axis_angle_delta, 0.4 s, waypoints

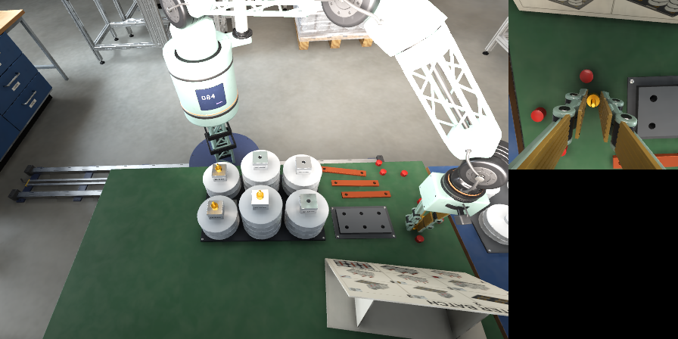R 923 494 29, 0 0 -100, -49 -87 0, 21. Base. Camera 1078 -78 852, -56 14 -82, 32 94 -6

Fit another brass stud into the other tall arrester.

position: -0.3 -0.4 2.3; rotation: -0.01 0.26 0.96 0.6; gripper: 0.1
base: 0.0 -0.1 0.0
